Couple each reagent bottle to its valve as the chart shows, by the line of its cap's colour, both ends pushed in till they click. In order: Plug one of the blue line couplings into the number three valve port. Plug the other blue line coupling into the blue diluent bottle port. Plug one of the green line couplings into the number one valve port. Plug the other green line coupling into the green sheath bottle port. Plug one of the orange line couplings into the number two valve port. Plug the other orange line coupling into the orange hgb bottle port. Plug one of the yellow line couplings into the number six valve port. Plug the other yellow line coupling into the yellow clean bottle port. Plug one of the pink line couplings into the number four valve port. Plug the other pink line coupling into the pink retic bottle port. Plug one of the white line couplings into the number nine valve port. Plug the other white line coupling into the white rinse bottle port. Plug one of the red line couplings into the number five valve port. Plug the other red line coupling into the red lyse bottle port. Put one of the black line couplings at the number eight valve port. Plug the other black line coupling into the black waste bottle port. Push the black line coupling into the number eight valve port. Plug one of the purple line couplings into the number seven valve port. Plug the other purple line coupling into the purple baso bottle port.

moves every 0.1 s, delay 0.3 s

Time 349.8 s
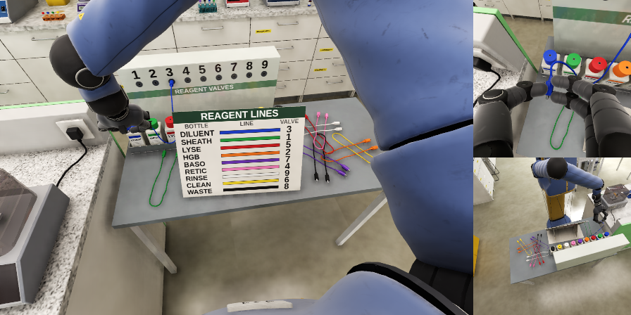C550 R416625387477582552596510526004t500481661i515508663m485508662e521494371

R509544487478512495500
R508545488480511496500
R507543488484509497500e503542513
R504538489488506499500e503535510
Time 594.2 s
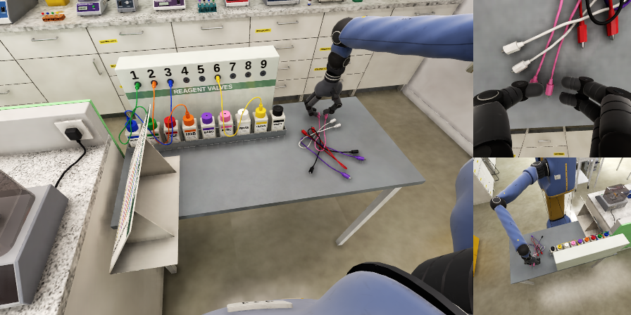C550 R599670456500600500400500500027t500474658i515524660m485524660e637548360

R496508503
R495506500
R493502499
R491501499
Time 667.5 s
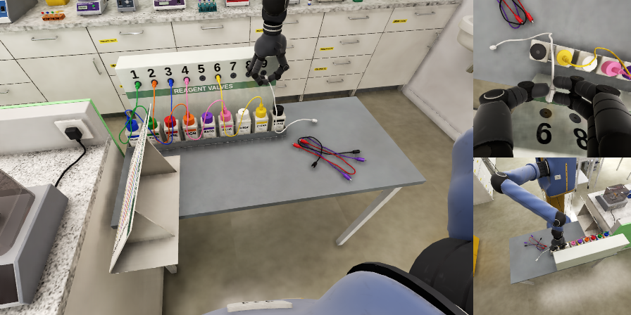C550 R531619442500600500404500471005t500484658i515510660m485512660e606503368

R498495508m500484492
R498496506t500517490m500484491
R499497504
R499498503
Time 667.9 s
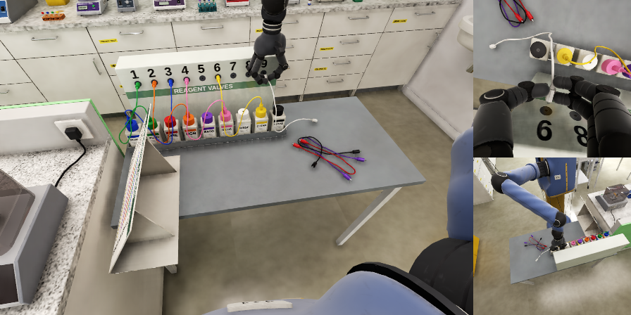C550 R530619445500600500404500471004t500484658i515510660m485512660e604503369

R499499502
R499500501
R499501501
R499501500
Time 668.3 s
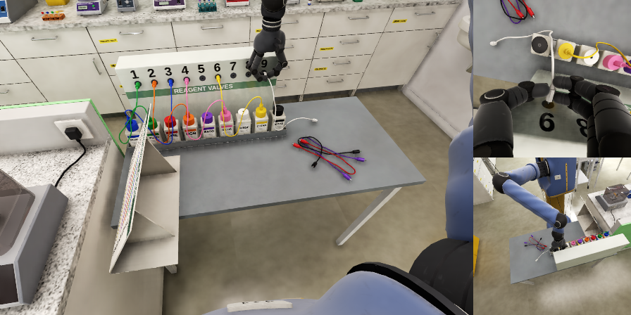C550 R530618447500600500404500471004t500485658i515510660m485512661e603503369

R499501500
R499501499
R499500499
R499499500
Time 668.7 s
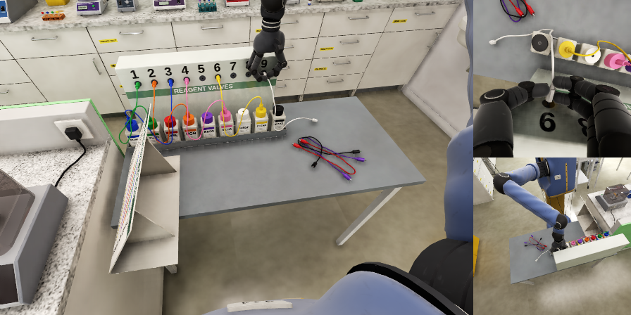C550 R530619448500600500404500471004t500485658i515510660m485512661e602504370

R499498501
R499497501
R499497501
R499496502
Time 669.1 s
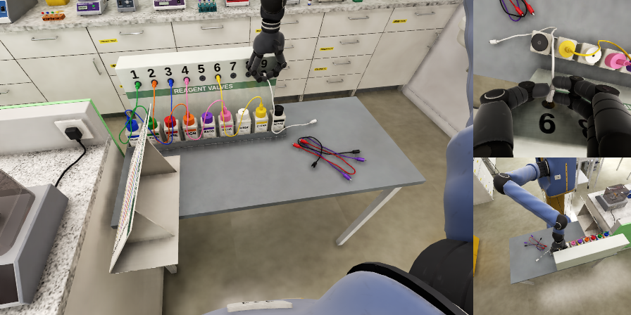C550 R530620448500600500404500471003t500485658i515509660m485512660e602504370

R498496503
R498497504
R498497504
R498497504
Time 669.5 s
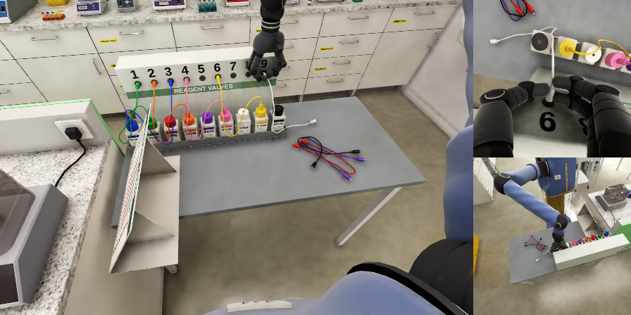C550 R530619449500600500404500471003t500485658i515509659m485512661e601504370

R498498505
R498498506
R498498507
R498498506
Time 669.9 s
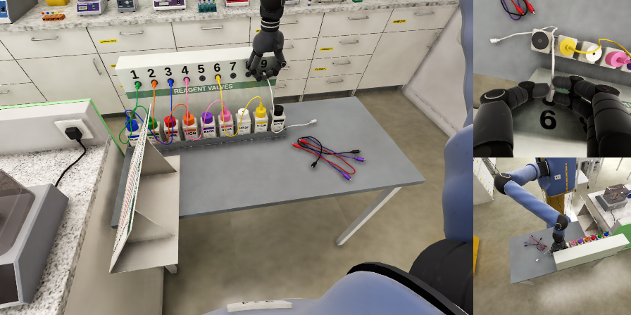C550 R530619450500600500404500471003t500485658i515509659m485512661e600504371

R498497507
hold
R498498506
R499498503
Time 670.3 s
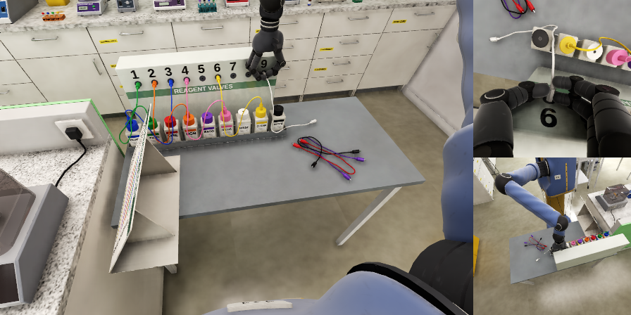C550 R529619451500600500404500471003t500485658i515509659m485512661e599505372

R499498501
R499498499
R499498499
R499498499
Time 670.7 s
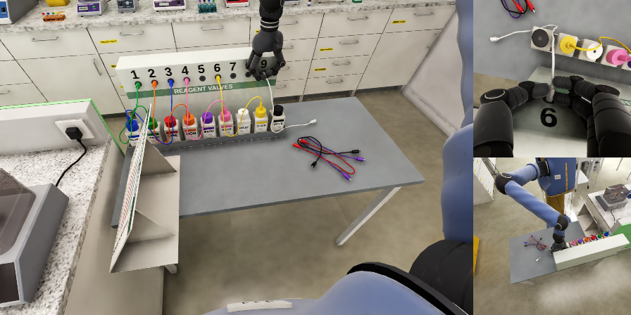C550 R529619451500600501404500471003t500485658i515509659m485512661e599505372

hold
hold
Rt500515490i500489493m500486492
Rt500505496i500500497m500497496
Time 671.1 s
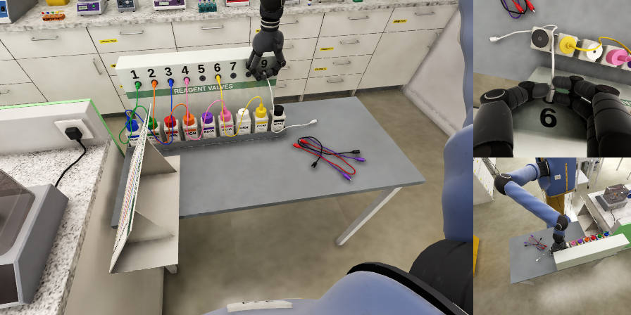C550 R530619450500600500404500471003t500485658i515509659m485512661e600504371

Rt500493499i500512500m500509499
Rt500488501i500516501m500513500
Rt500487501i500516501m500514500
Rt500489502i500509501m500509501
Rt500493500i500503500m500503500
Rt500496500
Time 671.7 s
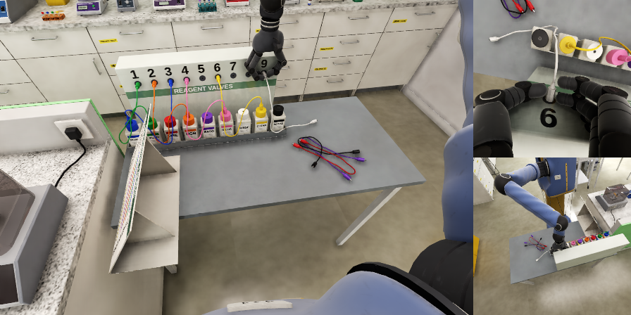C550 R530620450500600500404500471025t500475659i515523660m485523660e600504371

hold
Rt500500501
Rt500501500
Rt500502500
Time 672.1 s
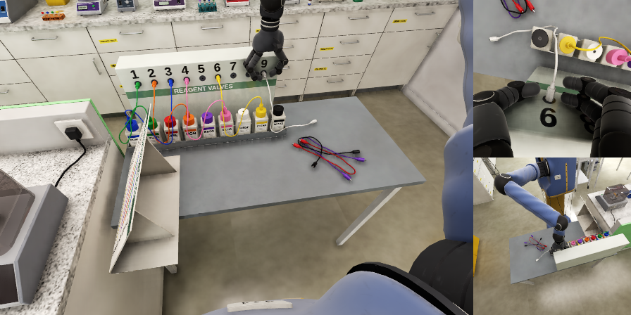C550 R530619450500600500404500471035t500468659i515526660m485526660e600504371

R500499497t500503500
R500499495t500503500e498499501
R500498492t500503500
R500496487
R502491484
R502483483
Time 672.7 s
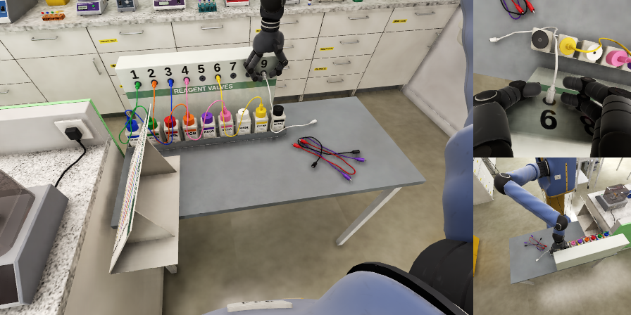C550 R530620449500600500404500471032t500471659i515526660m485526660e601504370

R504477485500501500500
R506473488500503500500
R513479492500508500500
R524490498500514500500e516501493
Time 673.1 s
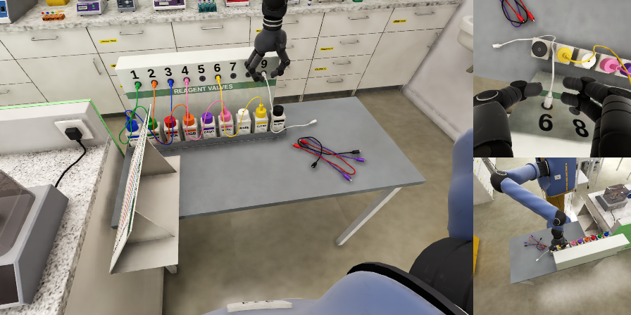C550 R531615443500600501404500471031t500473659i515526660m485526660e605502368

R534505501500519500500e522509493
R539517502501522500500e527518494
R541526498501522500500e530523493
R540530492501521500500e532525491
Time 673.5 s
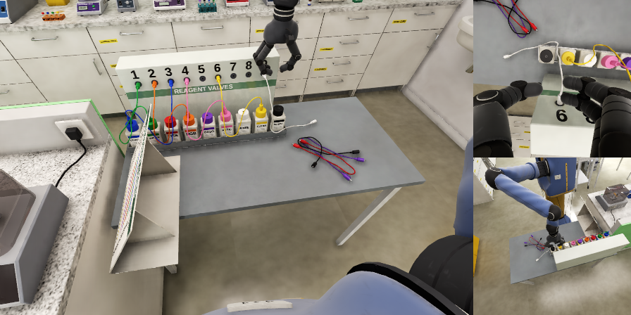C550 R542610441500600502400500491031t500473659i515526660m485526660e615500362

R538529489501521500500e532523489
R537524490501522500500
R537523495500524500500
R537524502500525500500
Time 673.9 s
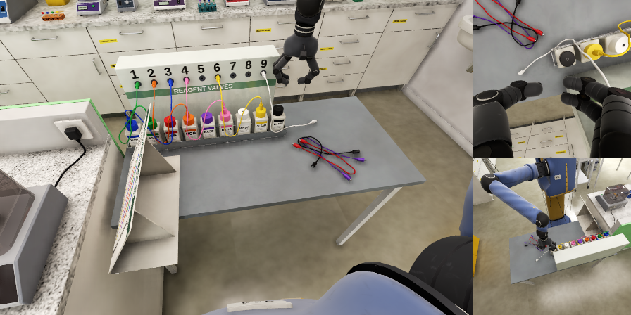C550 R557621439500600503402499521031t500473659i515526660m485526660e626507359

R535528508499524500500
R530535511499522500500e504522504
R526540512499520500500e501524506
R523541511500518500500e499525507
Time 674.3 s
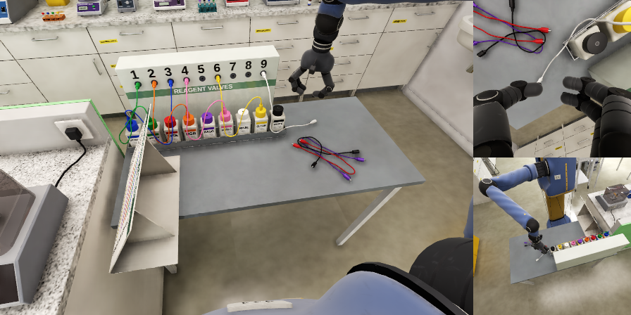C550 R576635440501600502419499559031t500473659i515526660m485526660e638519354

R518539509500514500500e498524507
R512537506501510500500e497522507
R506534503501506500500
R501530500
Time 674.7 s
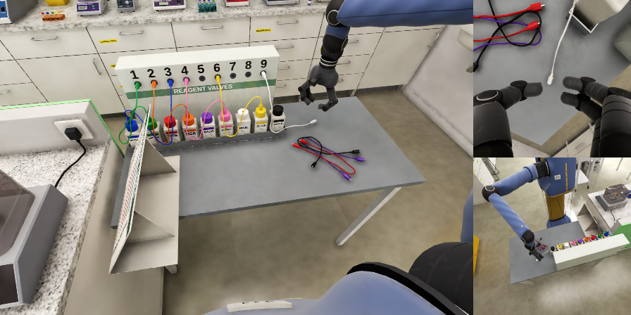C550 R586651444501600500437501578031t500473659i515526660m485526660e638526356

R499521499e499522504
R499513499e501521502
R500506498e501513501
R499501498
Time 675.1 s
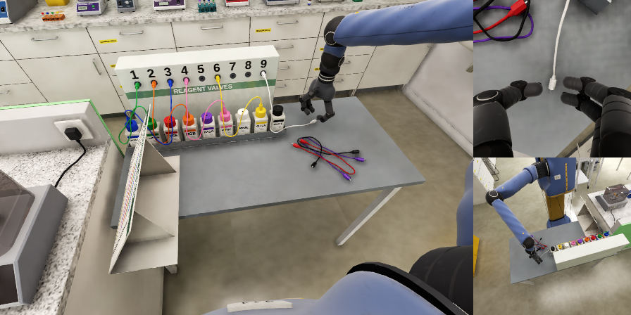C550 R589667446501600499443501582031t500473659i515526660m485526660e637537359

R498498499
hold
hold
R499501500
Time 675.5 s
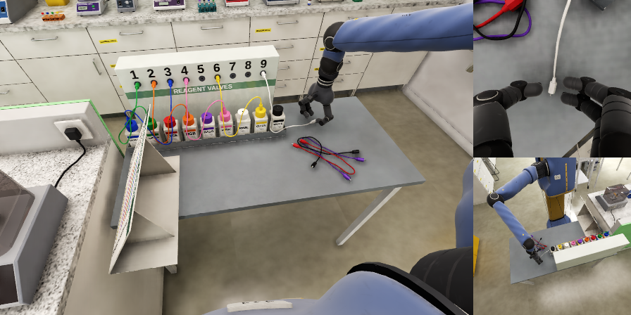C550 R589670446500600500443500582031t500473659i515526660m485526660e638539359

R500505501
R500509501
R499512501
R499512500
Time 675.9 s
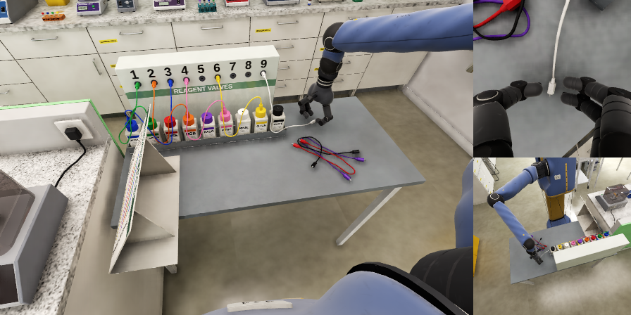C550 R589670446500600500443500582031t500473659i515526660m485526660e637539359

R499509499
R500505498
R500502498
hold
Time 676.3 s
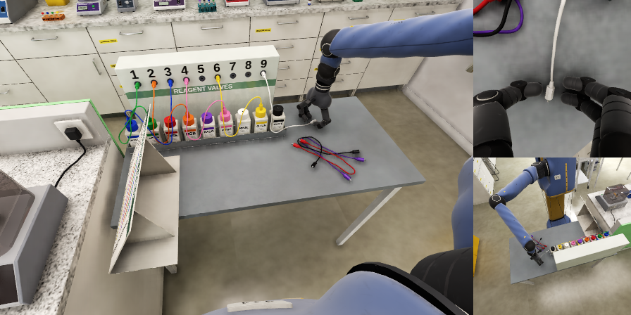C550 R589676447500600500443501582031t500473659i515526660m485526660e636542360

Ri500499501
R499501499500501501500
hold
R500500499500499500500t500503500i500496501m500496501
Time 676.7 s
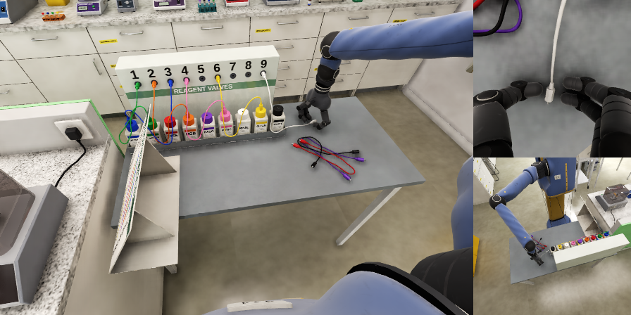C550 R589677447500600500443500582030t500473659i515526660m485526660e636543361

R499499500500497500500t500504500i500495500
R498498502500497500500t500504500m500495500
R498498501500498500500t500504500i500495500m500495500
Ri500495500m500495500
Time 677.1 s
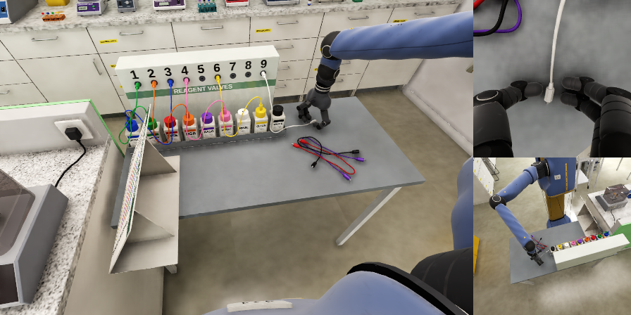C550 R588677447500600500442500582027t500474659i515524660m485524660e636544361

Rt500503500i500495500m500495500
Rt500503500i500495500m500495500
Rt500504500i500495500m500495500
Rt500504500i500495500m500495500
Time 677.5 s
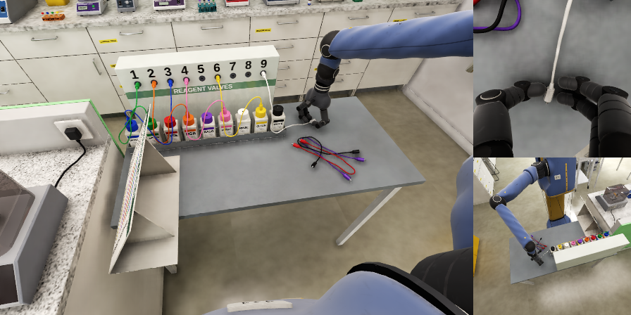C550 R588677448499600500440500580017t500479659i515518660m485518660e635543361

Rt500504500i500495500m500495500
Rt500499500i500495500m500501500
Ri500494500m500501500
Rt500505497i500496498m500496498
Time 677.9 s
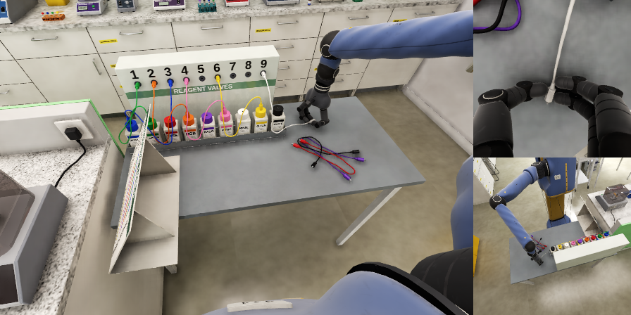C550 R588677448499600500440500580009t500482659i515513660m485513660e635543361

Rt500511495i500494496m500491496
Rt500514493i500492494m500488495
Rt500513493m500489495
hold
